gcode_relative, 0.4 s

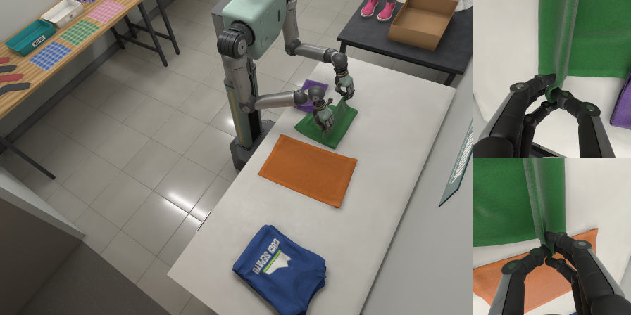R 515 -128 921, 31 0 -95, 95 -3 31, 3, tips 0 -11 144, 23 -3 145, 0 9 148, -23 -7 142. L 516 123 921, 32 -1 -95, -95 1 -32, 3, tips 0 6 142, 23 -1 145, 0 -15 148, -23 10 142. Base. Camera 832 -1107 2266, -39 37 -84, 82 55 -14

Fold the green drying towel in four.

T1 G91 G1 X-0.2 Y-0.4 Z0.8 A0.0 B0.0 C0.0 S0.0
T2 G91 G1 X-0.4 Y-0.4 Z0.3 A0.0 B0.0 C0.0 S0.0
M100 (base) -61.6 -0.1 0.0
